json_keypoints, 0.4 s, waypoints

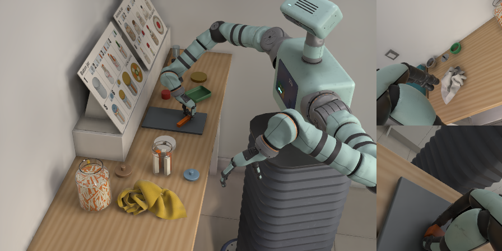R 333 -398 25, 0 0 -100, -68 73 0, 6, tips 13 27 105, 13 53 106, 5 36 61. L 355 434 434, 0 0 -100, -100 0 0, 81, tips 13 10 103, 18 -89 104, 3 -90 105. Base. Camera 695 1378 1383, -16 -77 -61, -98 19 2
{"right": {"points": [333.2, -398.1, 144.8, 341.4, -407.3, 24.8, 324.0, -388.4, 24.9], "thumb": [12.8, 26.6, 104.9], "index": [12.6, 53.3, 106.0], "middle": [5.5, 36.4, 61.5]}, "left": {"points": [354.5, 434.3, 553.5, 304.5, 434.2, 433.4, 405.1, 434.1, 433.7], "thumb": [12.7, 10.3, 103.3], "index": [17.8, -89.0, 104.3], "middle": [3.5, -89.5, 105.3]}, "base": [0.0, 0.0, 0.000]}

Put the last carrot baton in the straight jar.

{"right": {"points": [392.3, -345.5, 200.1, 358.0, -389.9, 93.5, 344.4, -375.2, 93.6], "thumb": [12.9, 29.2, 104.2], "index": [12.8, 49.6, 105.2], "middle": [5.5, 36.2, 61.2]}, "left": {"points": [355.2, 433.4, 553.8, 305.2, 433.4, 433.7, 405.8, 433.3, 434.0]}}
